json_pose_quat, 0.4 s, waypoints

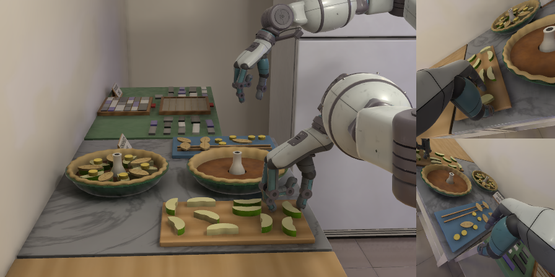R 596 -523 137, 0 0 -100, 86 51 0, 27, tips 21 25 153, 22 91 155, 9 55 93. L 593 33 33, 0 1 -100, -98 -20 0, 27, tips 22 -25 153, 22 -90 155, 9 -54 93. Camera 825 1078 513, -6 -95 -30, -100 6 0
{"right": {"position": [0.596, -0.523, 0.137], "rotation": [0.002, -0.495, -0.869, 0.000], "gripper": 0.027, "thumb": [0.021, 0.025, 0.153], "index": [0.022, 0.091, 0.155], "middle": [0.009, 0.055, 0.093]}, "left": {"position": [0.593, 0.033, 0.033], "rotation": [0.002, -0.773, 0.634, 0.003], "gripper": 0.027, "thumb": [0.022, -0.025, 0.153], "index": [0.022, -0.090, 0.155], "middle": [0.009, -0.054, 0.093]}}

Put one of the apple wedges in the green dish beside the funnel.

{"right": {"position": [0.594, -0.528, 0.144], "rotation": [0.002, -0.505, -0.863, 0.001]}, "left": {"position": [0.593, 0.033, 0.026], "rotation": [0.001, -0.773, 0.634, 0.004], "thumb": [0.021, -0.025, 0.153], "index": [0.022, -0.092, 0.154]}}
